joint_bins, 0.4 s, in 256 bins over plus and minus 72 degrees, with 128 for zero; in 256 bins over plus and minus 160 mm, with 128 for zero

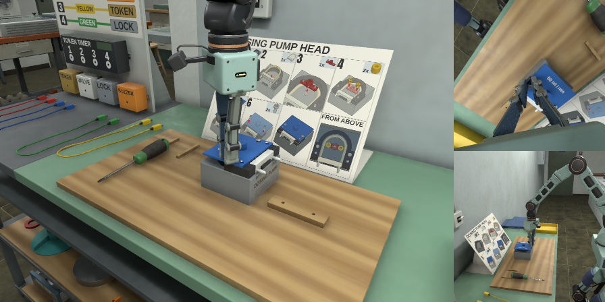R joints 12 33 4 106 -4 41 27, 508 -68 917, 1 0 -100, 53 85 0, 12. Torso joints 377. Base. Camera 65 -375 1191, 73 51 -45, 57 -82 0

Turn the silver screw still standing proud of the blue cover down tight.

112 129 109 126 145 130 202 1 127 128 128 128
